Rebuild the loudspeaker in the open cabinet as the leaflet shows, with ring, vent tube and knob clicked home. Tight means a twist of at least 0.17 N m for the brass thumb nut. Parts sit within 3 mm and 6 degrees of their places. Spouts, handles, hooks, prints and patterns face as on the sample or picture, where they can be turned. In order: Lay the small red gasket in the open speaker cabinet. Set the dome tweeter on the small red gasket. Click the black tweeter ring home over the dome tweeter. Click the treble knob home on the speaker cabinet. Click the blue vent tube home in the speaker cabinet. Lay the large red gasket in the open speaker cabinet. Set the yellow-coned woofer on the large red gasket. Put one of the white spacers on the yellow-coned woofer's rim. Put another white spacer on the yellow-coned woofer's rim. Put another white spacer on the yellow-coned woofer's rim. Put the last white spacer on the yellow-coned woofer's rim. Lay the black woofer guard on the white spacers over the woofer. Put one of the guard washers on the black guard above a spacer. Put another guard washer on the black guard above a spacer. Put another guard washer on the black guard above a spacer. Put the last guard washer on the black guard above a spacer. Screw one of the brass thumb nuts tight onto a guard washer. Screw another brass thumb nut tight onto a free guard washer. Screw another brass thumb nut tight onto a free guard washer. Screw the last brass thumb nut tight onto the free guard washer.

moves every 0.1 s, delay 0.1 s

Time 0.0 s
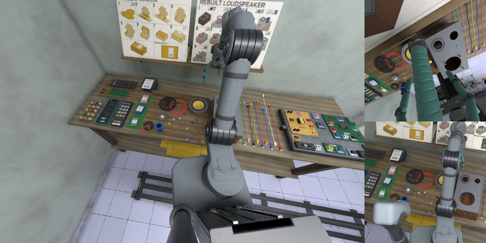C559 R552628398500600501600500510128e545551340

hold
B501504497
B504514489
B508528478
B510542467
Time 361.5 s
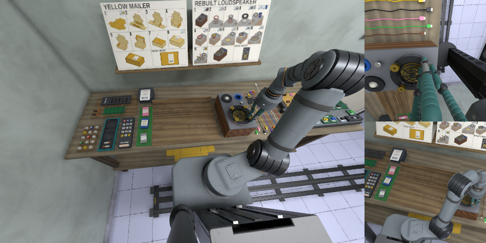C559 R608659352500600500557500418022e590549310

R499500500500555500500e500500501
R499500500500555500500
R499500501500555499500
R499500501500556499500
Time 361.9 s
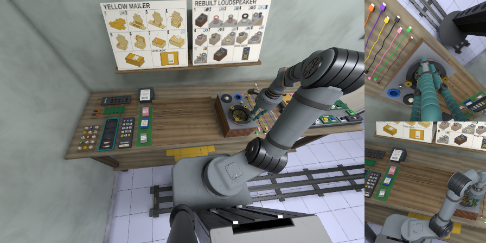C559 R608659352499600500478500403022e589549310

R500500501500556499500
R500500501500555499500
R500500501500555499500e499499501
R500500501500555499500
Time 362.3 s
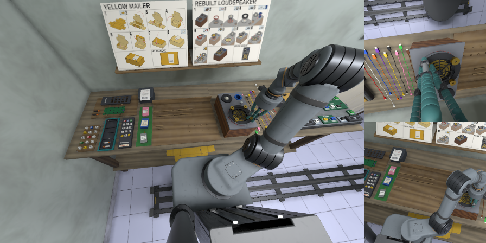C559 R608659352499600500413500451023e588548311

R500500501500555500500
R500500501500555500500
R500500501500552499500
R500500501500532499500
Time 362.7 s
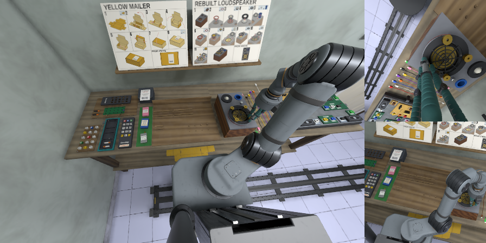C559 R608659352500600501405499530023e587547312

R500500501500511500500
R500500501500502500500
hold
hold
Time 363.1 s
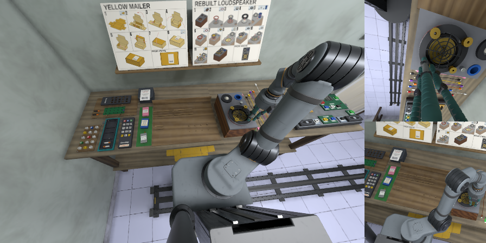C559 R608659352500600501412500548022e586547313

R500500501500478500512
R500500501500457500500
R500500501500449500500
R500501500500448500500
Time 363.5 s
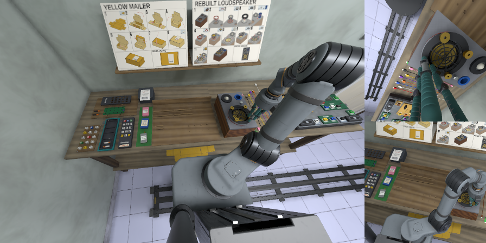C559 R608659352500600500400500500033e587548312

R500500499500449501500
R500500499500449501500e505503496
R501500500500449500500
R501500500500448500500
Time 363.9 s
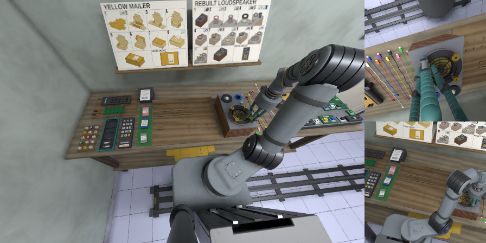C559 R608659352500600500428500430035e589548311

R500500500500448500500
R499500500500449501500
R500500499500449501500
R500500500500449500500
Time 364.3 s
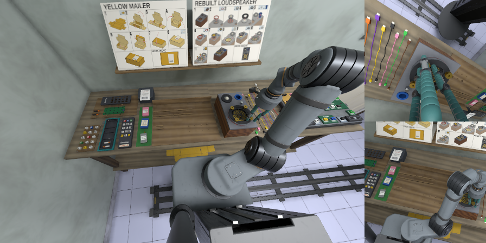C559 R608659352500600500497500400035e589549310

R500500500500449500500
R500500500500448501500
R500500500500449501500e504503496
R501500500500448500500
